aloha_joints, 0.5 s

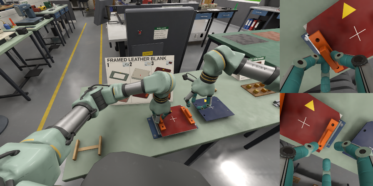R joints 94 37 -90 97 -120 110 -89, 515 -181 998, -3 3 -100, 39 -92 -4, 37, tips 0 -27 146, 23 13 146, -23 14 146. L joints 68 11 -69 104 121 -136 -112, 444 -20 934, 3 -6 -100, 38 -92 7, 8, tips 0 18 147, 5 -7 144, -7 -7 143. Torso joints 385. Base. Camera 108 14 1424, 71 14 -69, 19 -98 0
[1.186, 0.186, -1.198, 1.807, 2.106, -2.369, -1.955, 0.05, 0.000, 0.018, 0.147, 0.005, -0.007, 0.144, -0.007, -0.007, 0.143, 1.635, 0.645, -1.579, 1.686, -2.102, 1.923, -1.556, 0.26, 0.000, -0.027, 0.146, 0.023, 0.013, 0.146, -0.023, 0.014, 0.146, 0.385, 0.000, 0.000, 0.000]

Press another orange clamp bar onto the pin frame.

[1.140, 0.185, -1.191, 1.796, 2.056, -2.366, -1.985, 0.00, 0.000, -0.003, 0.136, -0.010, 0.010, 0.129, 0.007, 0.004, 0.133, 1.634, 0.643, -1.581, 1.679, -2.102, 1.923, -1.560, 0.27, 0.000, -0.027, 0.147, 0.023, 0.013, 0.146, -0.023, 0.014, 0.146, 0.385, 0.000, 0.000, 0.000]
